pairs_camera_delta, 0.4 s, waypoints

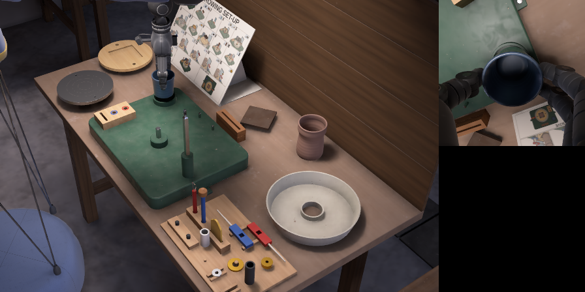R -189 -235 2114, -2 78 63, -6 -63 78, 68, tips 0 -46 177, 15 45 178, -15 45 178. Base. Camera 2106, 0 -76 -65

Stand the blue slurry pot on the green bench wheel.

position x=+1 y=+8 z=+0 rotation rx=+1.3 ry=+1.7 rz=-1.2 grip=-15 thumb thumb_x=+0 thumb_y=+11 thumb_z=-2 index index_x=+0 index_y=-9 index_z=-1 middle middle_x=+0 middle_y=-9 middle_z=-1
